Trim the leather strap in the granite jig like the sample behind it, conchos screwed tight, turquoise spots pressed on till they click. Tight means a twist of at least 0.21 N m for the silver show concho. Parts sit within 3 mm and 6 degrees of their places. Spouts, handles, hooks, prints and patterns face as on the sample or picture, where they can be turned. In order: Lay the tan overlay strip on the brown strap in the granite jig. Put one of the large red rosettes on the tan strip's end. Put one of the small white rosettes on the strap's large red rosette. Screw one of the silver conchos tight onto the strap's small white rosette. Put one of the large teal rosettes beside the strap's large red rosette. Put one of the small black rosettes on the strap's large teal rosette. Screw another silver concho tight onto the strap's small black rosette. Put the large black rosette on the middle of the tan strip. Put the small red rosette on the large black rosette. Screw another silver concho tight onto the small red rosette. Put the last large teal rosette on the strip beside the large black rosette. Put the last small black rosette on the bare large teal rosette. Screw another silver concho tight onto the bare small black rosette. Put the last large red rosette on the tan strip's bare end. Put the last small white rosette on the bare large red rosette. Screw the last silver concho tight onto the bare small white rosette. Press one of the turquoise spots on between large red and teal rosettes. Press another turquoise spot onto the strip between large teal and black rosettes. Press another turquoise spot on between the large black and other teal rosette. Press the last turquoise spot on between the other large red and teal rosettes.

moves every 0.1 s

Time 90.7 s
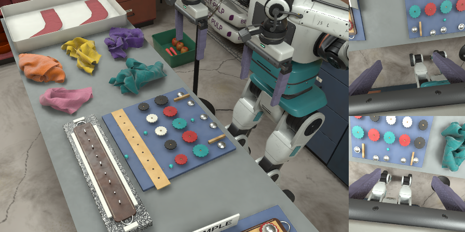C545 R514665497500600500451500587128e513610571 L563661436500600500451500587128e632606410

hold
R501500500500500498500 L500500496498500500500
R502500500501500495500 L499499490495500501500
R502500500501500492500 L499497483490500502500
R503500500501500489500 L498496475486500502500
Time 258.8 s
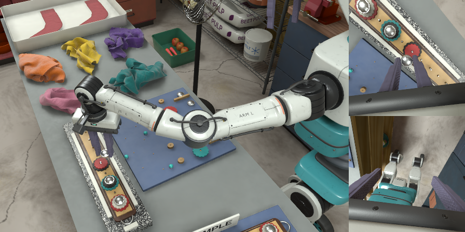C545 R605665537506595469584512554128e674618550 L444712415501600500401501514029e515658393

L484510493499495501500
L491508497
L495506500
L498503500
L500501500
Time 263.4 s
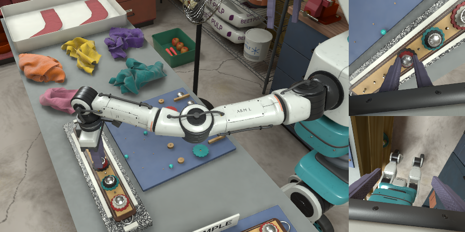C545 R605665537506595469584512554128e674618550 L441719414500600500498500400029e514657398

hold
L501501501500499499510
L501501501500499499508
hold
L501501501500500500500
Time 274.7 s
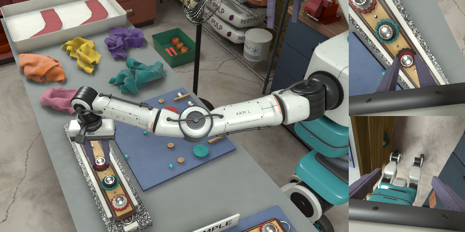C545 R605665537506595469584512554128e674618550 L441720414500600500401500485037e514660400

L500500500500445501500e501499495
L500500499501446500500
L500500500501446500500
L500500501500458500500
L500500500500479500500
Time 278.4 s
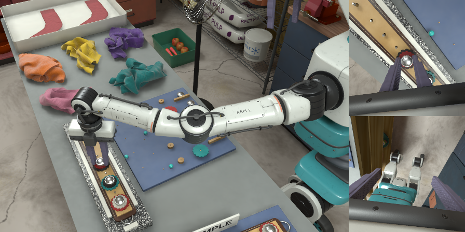C545 R605665537506595469584512554128e674618550 L441720414500600500599500483029e514658398

L500501502500554500500
L500501502500555500500
L500501502500555500500
L500501502500555499500
L500501502500555499500
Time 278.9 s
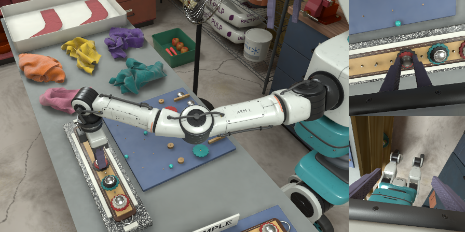C545 R605665537506595469584512554128e674618550 L441720414500600500537500407029e514658398

L500501502500551500500
L500501502500532500500
L500501502500512500500
hold
hold
L500501502500500500510
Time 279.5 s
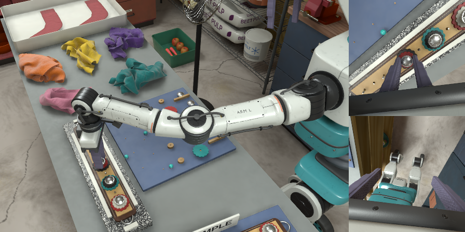C545 R605665537506595469584512554128e674618550 L441720414500600500498500400029e514658397

L500501502500500499509
hold
L500501502500499500500
hold
L500500498
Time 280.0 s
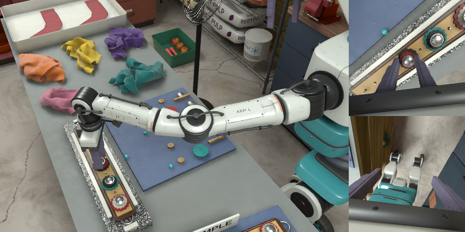C545 R605665537506595469584512553128e674618550 L441720415500600500498500400038e514658398

L500500498500496500500
L500500499500477500500
L500500500500456500500
L500500500500447500500
L500500500500446500500
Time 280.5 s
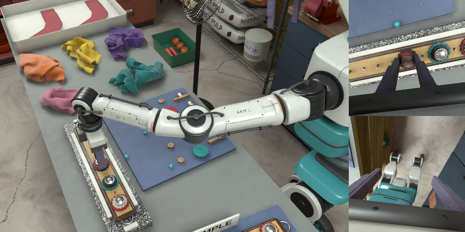C545 R605665537506595469584512554128e674618550 L441720414500600500550500413038e514658398

L500500500500445500500
L501500500500445500500e500499498
L501500500500445500500
L500499500500445500500
L500500500500446500500
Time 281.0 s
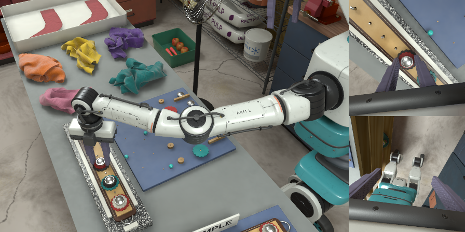C545 R605665537506595469584512553128e674618550 L441720414500600500600500499038e514659398

L500500500500446500500
L500500500500445500500
L500500500500445500500
L500500500500445500500e500498500
L500500500500445500500
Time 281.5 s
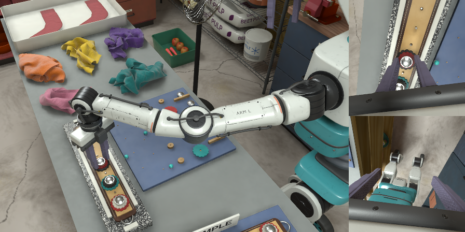C545 R605665537506595469584512554128e674618550 L441720414500600500552500585038e514659399

L500500500500445500500
L501500500501446500500
L500500500500446500500
L500500500500445500500
L500500501500445501500
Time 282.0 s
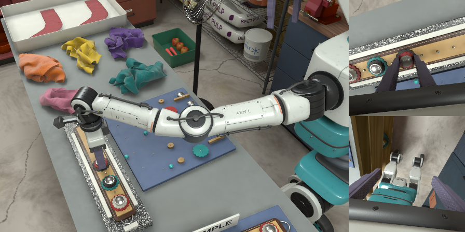C545 R605665537506595469584512554128e674618550 L441720414500600500454500589038e514659399

L500499499500446501500
L500500499501446500500
L500500501501445500500e500499500
L500500501500445500500
L500500500500445500500
